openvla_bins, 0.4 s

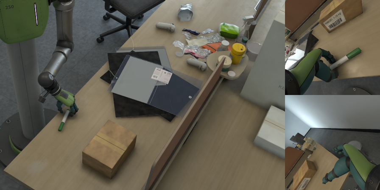R -603 196 1658, 89 16 42, 3 91 -42, 96, tips 15 -12 123, 21 106 124, 4 106 125, -13 107 122, -28 104 102. L -385 89 2040, -12 65 75, -97 -24 4, 36, tips 15 -21 124, 23 -72 125, 6 -72 125, -10 -40 66, -22 -39 59. Camera 1652, 11 -65 -75

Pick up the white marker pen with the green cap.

128 128 128 128 128 128 255 128 128 128 128 128 128 128 128 128 128 128 128 128 128 128 128 127 128 128 128 128 80 128 124 128 128 130 128 128 131 128 128 128 128 128 128 128
